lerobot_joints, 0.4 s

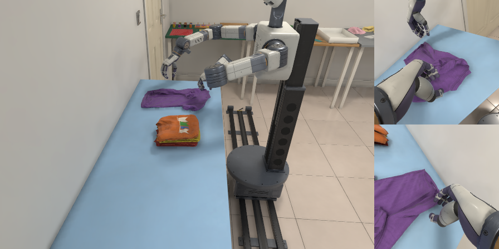R joints 80 36 -87 87 72 -48 21, 646 -88 117, 0 9 -100, 82 57 5, 33, tips 15 23 124, 21 71 125, 4 71 125, -13 72 122, -27 73 109. L joints 82 30 -103 132 35 -78 99, 403 2 86, -3 -12 -99, -97 25 0, 32, tips 15 -23 124, 21 -71 125, 4 -71 125, -12 -71 122, -27 -73 110. Torso joints 653. Base. Camera 428 1546 816, 5 -83 -55, -100 -7 1
{"right_j1.pos": 79.9, "right_j2.pos": 36.5, "right_j3.pos": -86.6, "right_j4.pos": 87.3, "right_j5.pos": 72.3, "right_j6.pos": -47.9, "right_j7.pos": 21.5, "right_grip.pos": 34, "right_thumb_x.pos": 14.8, "right_thumb_y.pos": 23.0, "right_thumb_z.pos": 123.9, "right_index_x.pos": 21.0, "right_index_y.pos": 71.0, "right_index_z.pos": 125.3, "right_middle_x.pos": 3.9, "right_middle_y.pos": 71.0, "right_middle_z.pos": 125.0, "right_ring_x.pos": -12.6, "right_ring_y.pos": 71.7, "right_ring_z.pos": 121.7, "right_little_x.pos": -27.4, "right_little_y.pos": 73.3, "right_little_z.pos": 109.1, "left_j1.pos": 81.5, "left_j2.pos": 29.9, "left_j3.pos": -102.6, "left_j4.pos": 132.2, "left_j5.pos": 35.3, "left_j6.pos": -78.3, "left_j7.pos": 98.8, "left_grip.pos": 34, "left_thumb_x.pos": 14.5, "left_thumb_y.pos": -23.5, "left_thumb_z.pos": 124.1, "left_index_x.pos": 21.2, "left_index_y.pos": -70.6, "left_index_z.pos": 125.2, "left_middle_x.pos": 4.3, "left_middle_y.pos": -70.8, "left_middle_z.pos": 124.8, "left_ring_x.pos": -12.3, "left_ring_y.pos": -71.1, "left_ring_z.pos": 121.8, "left_little_x.pos": -27.1, "left_little_y.pos": -73.0, "left_little_z.pos": 109.6, "t1.pos": 653.1, "forward.pos": 0.0, "left.pos": 0.0, "turn_left.pos": 0.0}

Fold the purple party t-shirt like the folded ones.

{"right_j1.pos": 79.9, "right_j2.pos": 40.2, "right_j3.pos": -86.4, "right_j4.pos": 91.3, "right_j5.pos": 84.6, "right_j6.pos": -48.0, "right_j7.pos": 2.8, "right_grip.pos": 35, "right_thumb_x.pos": 14.9, "right_thumb_y.pos": 22.4, "right_thumb_z.pos": 124.7, "right_index_x.pos": 21.0, "right_index_y.pos": 71.1, "right_index_z.pos": 125.3, "right_middle_x.pos": 4.0, "right_middle_y.pos": 70.3, "right_middle_z.pos": 124.9, "right_ring_x.pos": -12.5, "right_ring_y.pos": 71.0, "right_ring_z.pos": 121.6, "right_little_x.pos": -27.3, "right_little_y.pos": 73.3, "right_little_z.pos": 109.1, "left_j1.pos": 83.5, "left_j2.pos": 35.9, "left_j3.pos": -103.8, "left_j4.pos": 134.9, "left_j5.pos": 36.0, "left_j6.pos": -74.4, "left_j7.pos": 95.7, "left_grip.pos": 38, "left_thumb_x.pos": 15.4, "left_thumb_y.pos": -20.3, "left_thumb_z.pos": 124.1, "left_index_x.pos": 21.2, "left_index_y.pos": -71.5, "left_index_z.pos": 125.2, "left_middle_x.pos": 4.3, "left_middle_y.pos": -71.7, "left_middle_z.pos": 124.8, "left_ring_x.pos": -12.3, "left_ring_y.pos": -73.1, "left_ring_z.pos": 121.8, "left_little_x.pos": -27.1, "left_little_y.pos": -75.0, "left_little_z.pos": 109.6, "t1.pos": 652.0, "forward.pos": 0.0, "left.pos": 0.0, "turn_left.pos": 0.0}
